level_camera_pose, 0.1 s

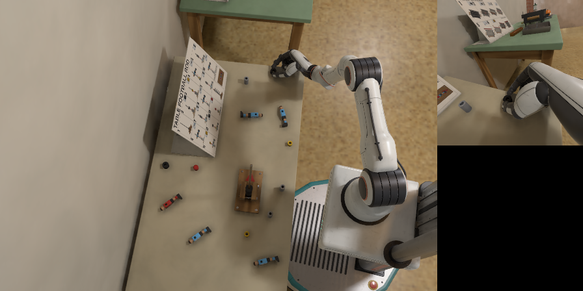R 191 1736 1041, -72 69 2, 1 -1 100, 8, tips 22 45 176, 22 88 178, 9 62 103, -14 57 92, -30 56 83. Base. Camera 1759, -4 93 36, 100 4 0
R548934510428569502501499600008t500500500i500500500m500500500r500500500l500500500 B500500500

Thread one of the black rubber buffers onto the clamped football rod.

R548933510428569502501499600000t501516495i502484495m500500495r500500496l501501496
